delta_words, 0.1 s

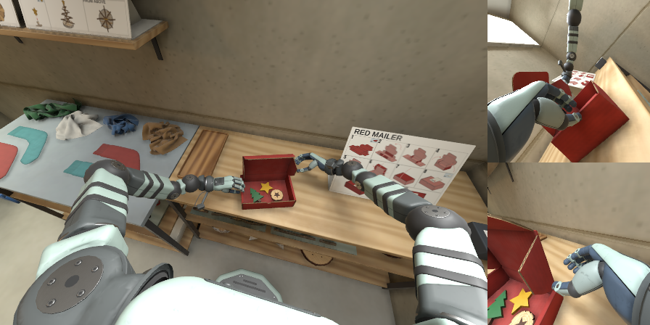R 232 620 447, -82 57 -5, -6 0 100, 36, tips 12 15 105, 18 64 106, 3 64 105, -10 64 102. L -16 665 350, 67 74 5, -73 68 -6, 12, tips 12 -27 105, 17 -51 106, 3 -52 105, -11 -52 102. Base. Head 14 53. Camera 1523, 0 80 60, 100 0 0

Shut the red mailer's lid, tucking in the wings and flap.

R left 14 near 3t500500500i500500500m500501500r500500500 L down 13 near 1 open 1t500501500i500500500m500500500r500499500 B500500500 E500500
